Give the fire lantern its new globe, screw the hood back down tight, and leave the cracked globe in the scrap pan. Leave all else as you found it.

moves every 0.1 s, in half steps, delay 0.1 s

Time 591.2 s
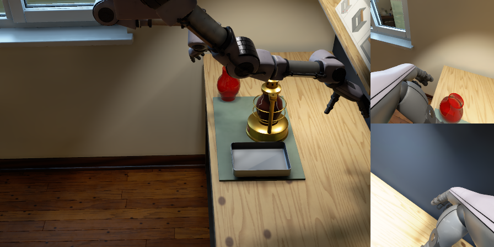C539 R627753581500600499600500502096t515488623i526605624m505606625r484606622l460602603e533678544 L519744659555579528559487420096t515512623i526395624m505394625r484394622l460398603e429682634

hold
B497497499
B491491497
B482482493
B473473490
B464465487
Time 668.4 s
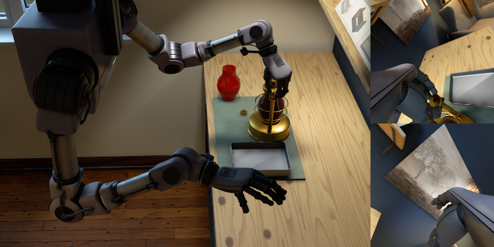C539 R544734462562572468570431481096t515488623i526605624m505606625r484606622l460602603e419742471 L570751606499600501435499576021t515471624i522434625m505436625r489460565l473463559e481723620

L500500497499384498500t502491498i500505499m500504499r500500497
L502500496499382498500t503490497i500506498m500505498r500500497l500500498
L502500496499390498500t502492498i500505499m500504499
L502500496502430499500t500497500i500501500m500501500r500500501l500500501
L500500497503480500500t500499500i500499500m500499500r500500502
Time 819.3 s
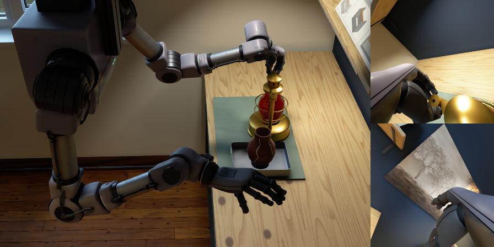C539 R544734462562572468570431481096t515488623i526605624m505606625r484606622l460602603e419742471 L575751639500600500430500428022t515473625i522435626m505437626r489460566l473462560e480727612

L500500500500544500500t500491498i500503499m500503499r500500498l500500498
L499500498500586500500t501490498m500504499r500500497
L498500501500612500500t501490498i500504499r500500497l500500497
L498500501500618500500i500506499m500505498r500500497
L497500500499618498500t500489497i500506498r500500497l500500498
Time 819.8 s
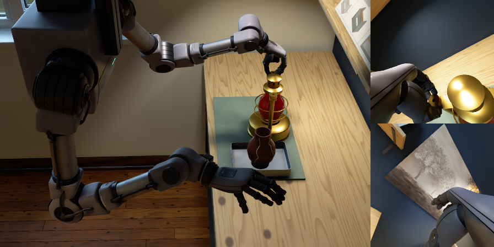C539 R544734462562572468570431481096t515488623i526605624m505606625r484606622l460602603e419742471 L575751639499600500402499481020t516472624i522435625m505437625r489460563l473462557e474724624

L497500500497618500500i499507498m500505498r500500497l500500498
L498500501497618500500r500500497l500500498
L498498501497608500500t500492498i500505499m500504498
L498498501497572500500t500497500i500502500m500501500r500500501l500500501
L497498500497518500500t500501500i500499500m500499500r500500502
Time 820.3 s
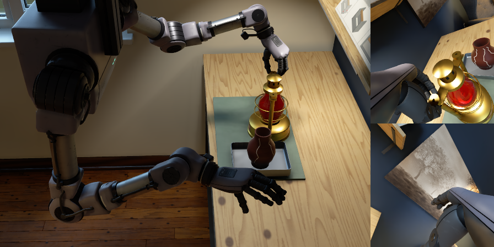C539 R544734462562572468570431481096t515488623i526605624m505606625r484606622l460602603e419742471 L575751639500600500431500572020t515471624i522435625m505437625r489460559l473462554e481711636

L497498500500458500500
L500500500501414502500t500501500i500499500m500499500
L499500498500392500500t500501500
L502500499499384498500t500502500i500498500m500498500
L502500499499380498500m500499499
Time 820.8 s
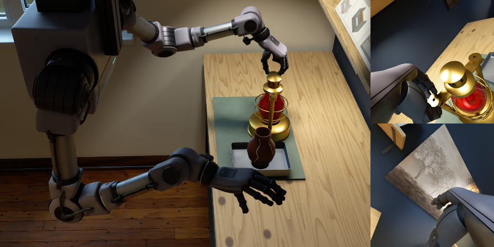C539 R544734462562572468570431481096t515488623i526605624m505606625r484606622l460602603e419742471 L574751639499600500403499524025t515473624i522433626m505434626r489460561l473462556e474716636

L503500498500382500500t500501500
L503500498502382499500m500498500r500500502l500500502
L503500498503390500500t500499500i500503499m500501500r500500505l500500504
L502500499503428500500t500496500i499506499m500504500r500500505
hold
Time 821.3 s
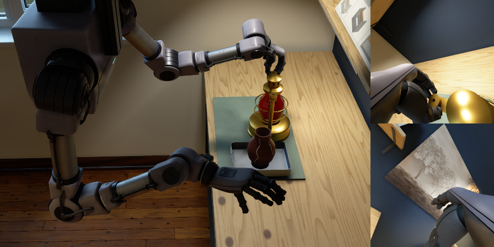C539 R544734462561572467570431481096t515488623i526605624m505606625r484606622l460602603e419742471 L575751639500600499427499432026t515474624i522433625m505433625r489460564l473462558e478727615

Lt500499500i500504500m500505500
Li500499500m500501500
Lt500493498i500501499m500501499r500500499l500500499
Lt501488497i500504499m500503498r500500497l500500497
L500500500500508500500t500492498i500503499m500502499
L500500500500546500500i500504499r500500497l500500498
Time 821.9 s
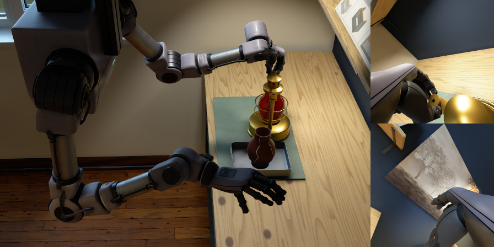C539 R544734462562572468570431481096t515488623i526605624m505606625r484606622l460602603e419742471 L575751639500600500430500429021t515472624i522435625m505436625r489460565l473462558e480727612

L498500501500588500500t500492498m500503499r500500497l500500498
L498500501500612500500t501491498l500500498
L498500501499614498500t501490498i500505499m500504499r500500497l500500498
L498498501497616500500t501489498i500506499l500499498
L498500501497616500500t501488497r500499497l500499498
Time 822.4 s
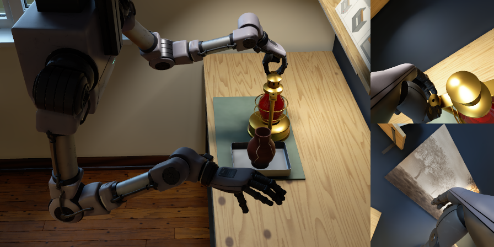C539 R544734462562572468570431481096t515488623i526605624m505606625r484606622l460602603e419742471 L575751639499600501400499493020t515471624i522435625m505437625r489460560l473462555e472722629

L498500501497618500500t500489497i499507498m500505498l500499498
L498500501499608498500t500492498i500505499m500504499
L499498498499570498500t500498500i500502500m500501500r500501501l500500501
L499498498497518500500t500501500i500499500m500499500
L497500500498458501500
